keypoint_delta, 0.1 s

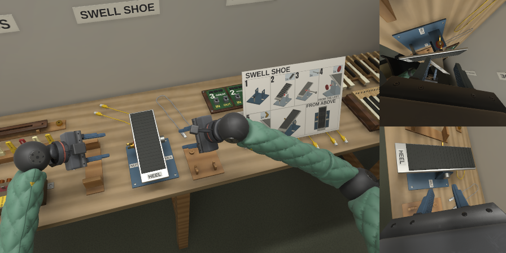R -4 740 568, -67 67 32, -23 -60 77, 44. L -271 731 529, 70 47 54, -22 -57 79, 58. Base. Camera 881, 1 77 64, 100 -2 0

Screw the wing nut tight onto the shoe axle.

done
